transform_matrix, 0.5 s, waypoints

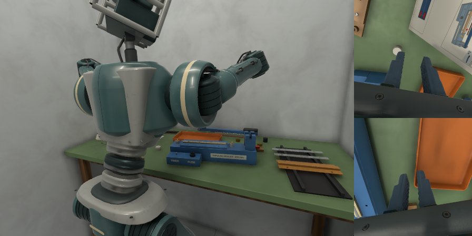R 466 -51 118, 0 0 -100, 91 42 0, 15. L 348 231 188, 0 1 -100, 99 17 0, 28. Base. Camera -404 -421 391, 83 51 -23, 51 -86 -6
right matrix: -0.422 0.907 -0.001 0.466 0.907 0.422 -0.004 -0.051 -0.003 -0.002 -1.000 0.118; gripper: 0.015
left matrix: -0.170 0.985 -0.002 0.348 0.985 0.170 0.006 0.231 0.007 -0.001 -1.000 0.188; gripper: 0.028
base: 0.000 0.000 0.000

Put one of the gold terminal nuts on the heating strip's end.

right matrix: -0.332 0.943 0.000 0.493 0.943 0.332 -0.004 -0.083 -0.004 -0.002 -1.000 0.115; gripper: 0.036
left matrix: -0.170 0.985 -0.002 0.348 0.985 0.170 0.007 0.230 0.007 -0.001 -1.000 0.187
